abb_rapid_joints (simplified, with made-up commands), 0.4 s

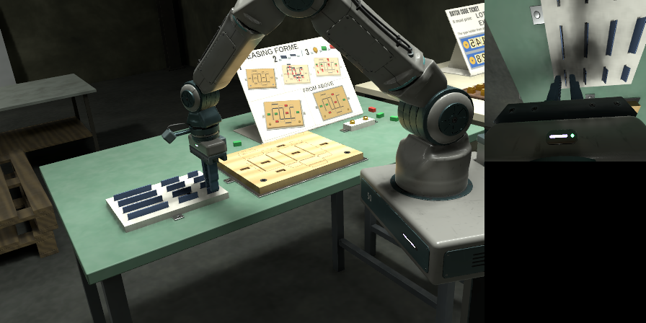R joints -7 40 -38 106 34 46 -70, 521 -185 39, 0 1 -100, 36 -93 0, 16. Torso joints 518. Base. Camera 554 857 517, -10 -92 -38, -98 15 -10
MoveAbsJ [-6.6,39.6,-38.2,106.1,33.5,46.1,-70.3], v10, fine, tool0;
g_MoveTo 15.9;
Set_torso [518.4];
Set_base [0.0,0.0,0.0];

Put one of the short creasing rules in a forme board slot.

MoveAbsJ [-6.5,39.5,-38.1,106.2,33.5,46.1,-70.3], v10, fine, tool0;
g_MoveTo 0.0;
Set_base [-0.1,0.0,0.0];
